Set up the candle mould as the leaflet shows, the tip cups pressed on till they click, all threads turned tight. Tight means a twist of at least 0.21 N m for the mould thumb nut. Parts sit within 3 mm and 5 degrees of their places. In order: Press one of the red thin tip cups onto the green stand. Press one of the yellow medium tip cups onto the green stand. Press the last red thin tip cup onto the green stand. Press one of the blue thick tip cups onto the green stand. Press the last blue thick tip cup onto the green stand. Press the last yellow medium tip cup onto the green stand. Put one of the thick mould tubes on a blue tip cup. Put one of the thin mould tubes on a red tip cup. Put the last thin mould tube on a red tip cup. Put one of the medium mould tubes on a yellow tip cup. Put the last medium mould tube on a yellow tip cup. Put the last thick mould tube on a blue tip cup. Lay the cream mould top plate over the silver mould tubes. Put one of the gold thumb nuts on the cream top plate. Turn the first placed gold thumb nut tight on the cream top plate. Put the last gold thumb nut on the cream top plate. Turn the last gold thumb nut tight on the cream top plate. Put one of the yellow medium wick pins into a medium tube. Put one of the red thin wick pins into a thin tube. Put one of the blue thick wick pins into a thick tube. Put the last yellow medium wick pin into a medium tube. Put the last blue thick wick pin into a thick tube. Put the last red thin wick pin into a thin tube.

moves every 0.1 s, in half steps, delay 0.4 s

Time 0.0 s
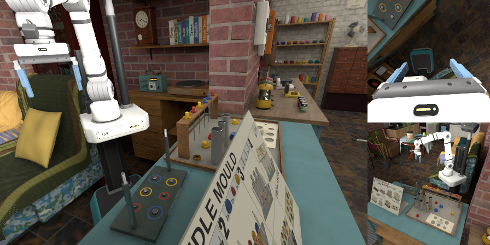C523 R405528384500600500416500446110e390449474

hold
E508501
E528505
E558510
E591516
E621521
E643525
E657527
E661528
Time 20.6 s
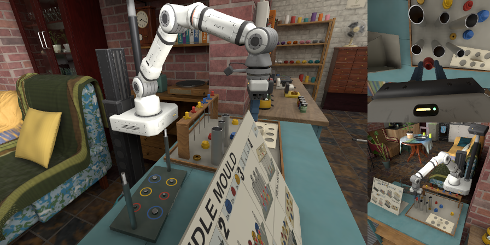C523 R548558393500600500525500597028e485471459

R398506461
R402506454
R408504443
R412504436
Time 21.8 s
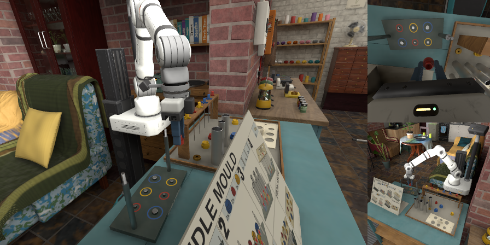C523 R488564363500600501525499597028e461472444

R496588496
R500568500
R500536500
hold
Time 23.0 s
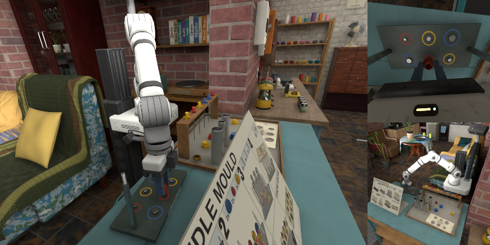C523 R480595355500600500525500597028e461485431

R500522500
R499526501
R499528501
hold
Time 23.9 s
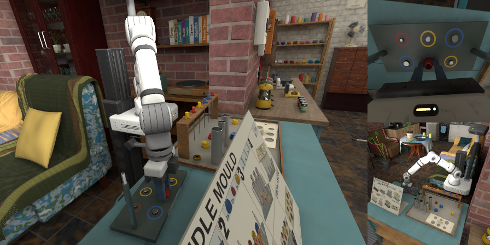C523 R480599355500600499525501597028e462487429

hold
R500496500500500500500
R499476499
R500450500
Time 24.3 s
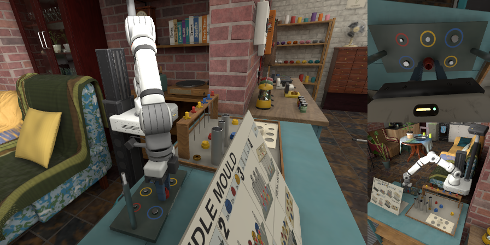C523 R480599355500600500525500597038e461487430

R505420507
R509406517501502501500
R521404533500502503500
R532414548502502504506
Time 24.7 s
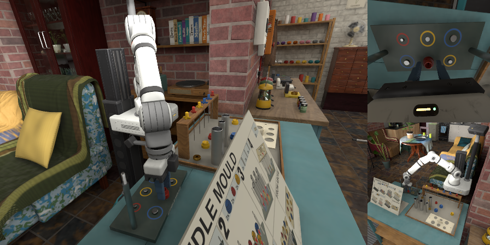C523 R480594355500600500525500597038e461485432

R544434565503504506500
R552452577502504507500
R556470584502504507500
R558480588503504506500
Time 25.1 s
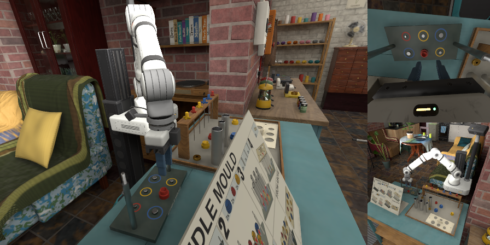C523 R484575361499600500526500597038e462474442

R558486588505504507500
R561488588503504508500
R562486589503506508500
R559486589505506507500
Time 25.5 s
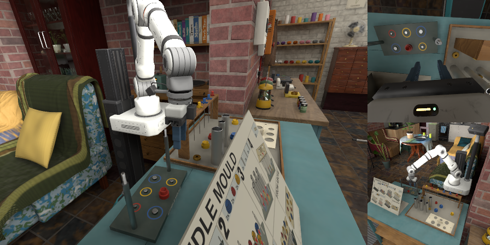C523 R495567378494600501529500596044e466466454

R558488588505504507500
R558492591503504506500
R555506591503504506500
R548526587503506506500
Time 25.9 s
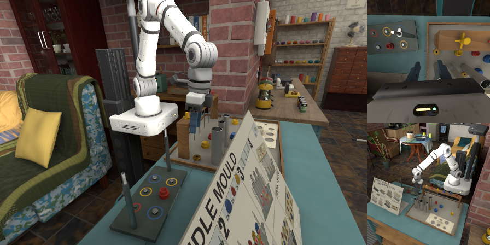C523 R508565397488599504532500595044e470462464

R533556571503504506500
R518576554503502503500
R503576532503502503500
R496562516
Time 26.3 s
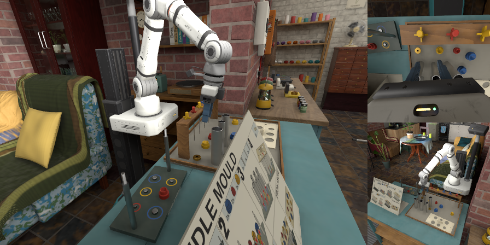C523 R519566416484599506535501593044e475460472

R496534504
R497512503
hold
hold
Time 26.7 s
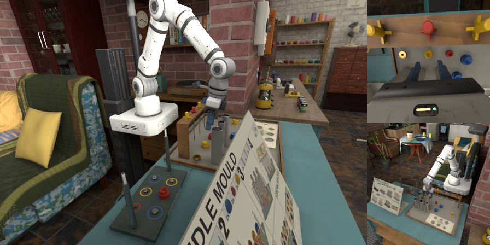C523 R521581424481598507537500593044e481463470

R497524497500496497500
R493552499498492496500
R489570501
R489570503
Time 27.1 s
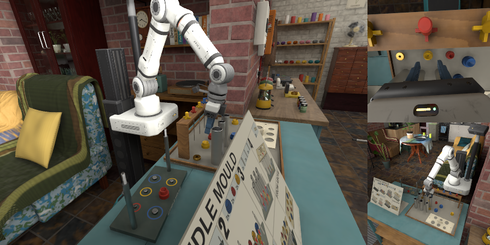C523 R521582424481598507537500593044e481463469

R489556503
R493538502
R497518500
hold
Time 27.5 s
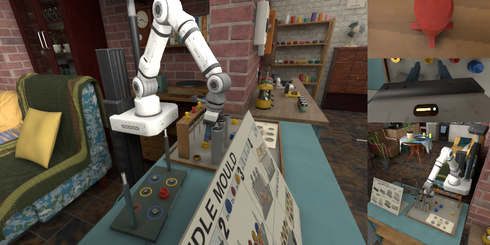C523 R519595424483598506534500594044e485467465

R499500501
R499498501500500500460
R500498500500500500460
R500500500500500500460
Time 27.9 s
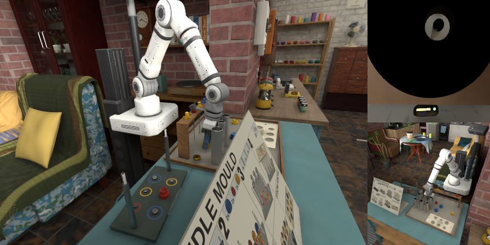C523 R518600424483598506533500594044e487470463

R500500500500500500460
hold
hold
hold
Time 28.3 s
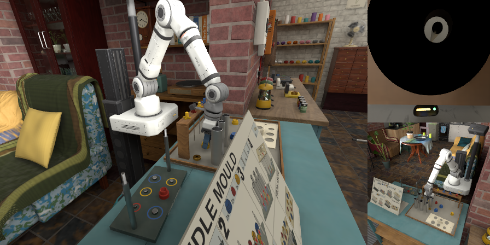C523 R518600424483598506534500594035e486469463

hold
R503478500
R507454498
R511432497
R514422494
R512412490
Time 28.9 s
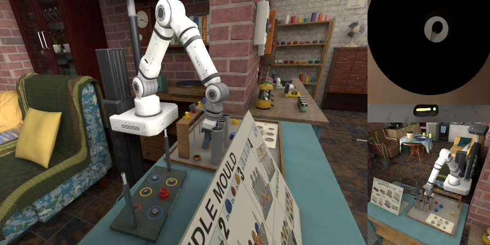C523 R518599424483598506534500594034e486469463

R509406484
R498406466
R488414448
R471432428500502500500
